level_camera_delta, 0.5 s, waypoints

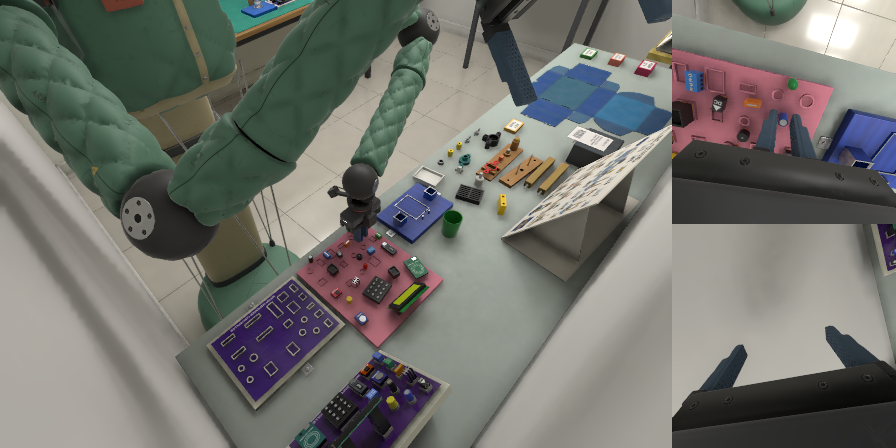R 191 157 306, 28 57 -77, -33 81 48, 110. L 21 836 667, 0 100 0, 72 0 69, 18. Camera 1649, -5 76 65, 100 6 0

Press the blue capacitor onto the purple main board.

R500500500 L498483495500500500482
